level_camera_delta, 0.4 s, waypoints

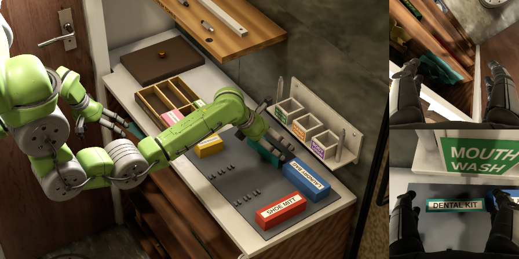R 193 1283 1357, 48 80 36, 60 0 -80, 126, tips 18 -80 143, 18 81 143, -18 80 143, -18 -81 143. L -306 1381 1498, 32 93 19, -93 27 24, 126, tips 18 74 147, 18 -74 147, -18 -74 147, -18 74 147. Base. Camera 2152, -1 68 74, 100 1 0

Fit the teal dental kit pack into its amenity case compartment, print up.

R500513501500500500500t500500500i500500500m500499500r500501500 L500500500500500500500 B500500500
